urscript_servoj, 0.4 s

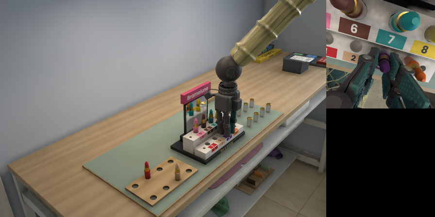R joints 148 22 22 122 -47 -44 46, 617 -178 935, 0 -1 -100, 0 -100 1, 18. Torso joints 555. Base. Camera 82 685 1519, 63 -64 -44, -73 -68 -5
servoj([2.5878, 0.3892, 0.3794, 2.1249, -0.8150, -0.7595, 0.8064])
rq_move(215)
set_torso([0.555])
set_base([0.000, 0.000, 0.0000])

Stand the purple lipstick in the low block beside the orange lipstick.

servoj([2.5827, 0.3894, 0.3801, 2.1222, -0.8116, -0.7618, 0.8036])
rq_move(187)
